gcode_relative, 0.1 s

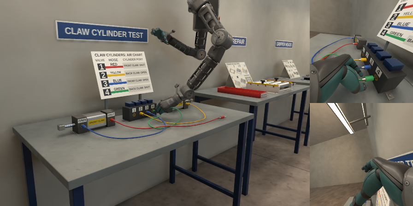R 300 118 520, -34 85 -41, 60 53 60, 96, tips 15 -12 123, 21 106 124, 4 106 125, -13 107 122. L 237 428 44, 57 -37 -74, -54 -84 1, 10, tips 14 -29 124, 15 -65 125, 7 -43 71, -10 -41 64. Base. Camera -112 1824 413, 25 -94 -21, -97 -26 1

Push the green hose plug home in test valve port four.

T2 G91 G1 X0.0 Y0.0 Z0.0 A0.0 B0.0 C0.0 S6.2
T2 M100 (thumb) 1.0 -3.9 0.0
T2 M100 (index) 1.5 5.1 0.0
T2 M100 (middle) 0.0 -0.1 1.6
T2 M100 (ring) -0.2 -0.2 1.3
